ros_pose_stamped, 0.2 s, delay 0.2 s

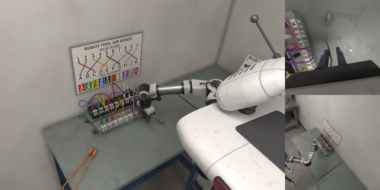R 726 -6 89, 5 -17 -98, -99 -17 -2, 24. Base. Camera -145 543 1025, 69 -40 -60, -46 -88 6
pose: {position: {x: 0.7259, y: -0.0058, z: 0.0890}, orientation: {x: 0.760, y: -0.644, z: 0.074, w: 0.051}}
gripper: {position: 0.0244}
base: {forward: 0.0000, left: 0.0000, turn_left: 0.000}

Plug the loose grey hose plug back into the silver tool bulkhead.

pose: {position: {x: 0.7255, y: -0.0067, z: 0.1080}, orientation: {x: 0.760, y: -0.644, z: 0.074, w: 0.051}}
base: {forward: -0.0002, left: 0.0001, turn_left: 0.001}
